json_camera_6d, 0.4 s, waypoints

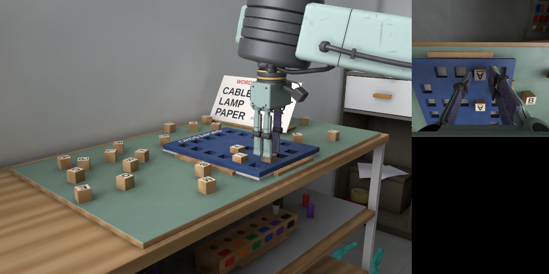R 143 22 938, 1 97 26, -69 19 -69, 34. Base. Camera 335, -1 -96 -27
{"arm": {"position": [0.143, 0.022, 0.938], "rotation": [0.720, 0.177, -0.671, -0.694, 0.193, -0.693], "gripper": 0.034}, "base": [0.000, 0.000, 0.000]}

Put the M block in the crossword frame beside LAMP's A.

{"arm": {"position": [0.094, 0.015, 0.889], "rotation": [0.684, 0.189, -0.705, -0.730, 0.184, -0.659], "gripper": 0.040}, "base": [0.000, 0.000, 0.000]}
